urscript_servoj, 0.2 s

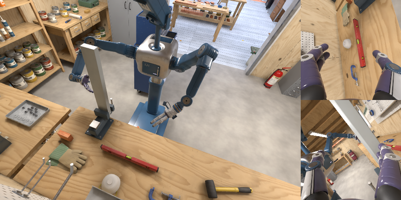R joints 130 61 82 46 -103 -10, 487 -350 323, 14 95 27, 82 4 -57, 126, tips 0 -75 146, 12 74 147, -12 74 147. L joints 153 27 106 55 -28 -92, 638 212 311, 55 -57 -60, -63 18 -75, 109, tips 0 64 145, 12 -62 146, -12 -62 146. Torso joints 829. Camera 1133 288 1098, -63 -17 -75, -34 94 7
servoj([2.2625, 1.0730, 1.4327, 0.7960, -1.7930, -0.1696]) # right
rq_move(0) # right
set_thumb([0.000, -0.075, 0.146]) # right
set_index([0.012, 0.074, 0.147]) # right
set_middle([-0.012, 0.074, 0.147]) # right
servoj([2.6664, 0.4756, 1.8493, 0.9610, -0.4904, -1.6119]) # left
rq_move(35) # left
set_thumb([0.000, 0.064, 0.145]) # left
set_index([0.012, -0.062, 0.146]) # left
set_middle([-0.012, -0.062, 0.146]) # left
set_torso([0.829])

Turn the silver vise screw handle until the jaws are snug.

servoj([2.2048, 1.1273, 1.5380, 0.8328, -1.7943, -0.0836]) # right
rq_move(1) # right
servoj([2.6665, 0.4760, 1.8497, 0.9625, -0.4903, -1.6139]) # left
set_index([0.012, -0.063, 0.147]) # left
set_middle([-0.012, -0.063, 0.147]) # left
